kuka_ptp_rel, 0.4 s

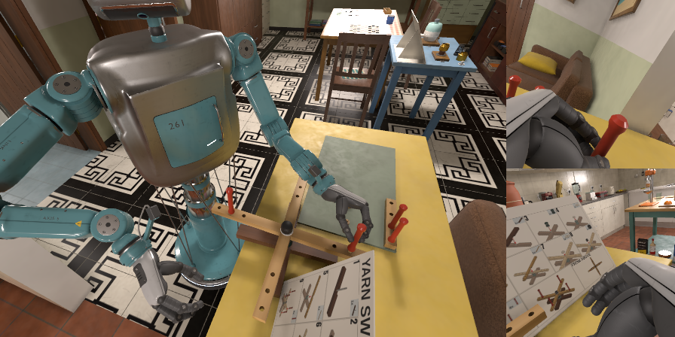R joints 64 65 -86 120 6 -44 141, 520 -206 141, 40 66 -64, 85 -52 0, 39, tips 15 20 124, 21 74 125, 4 74 125. L joints 26 12 -22 95 -14 -47 111, 643 164 140, 72 -56 -40, -60 -80 4, 9, tips 15 -33 124, 20 -56 126, 4 -58 125. Torso joints 362. Base. Camera 759 -207 678, -60 41 -69, 59 81 -4

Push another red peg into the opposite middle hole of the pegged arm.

R: GRIP(39.0)
L: PTP_REL {A1 1.17, A2 0.33, A3 -0.11, A4 -0.20, A5 2.62, A6 -2.27, A7 -1.01}
L: GRIP(0.0)
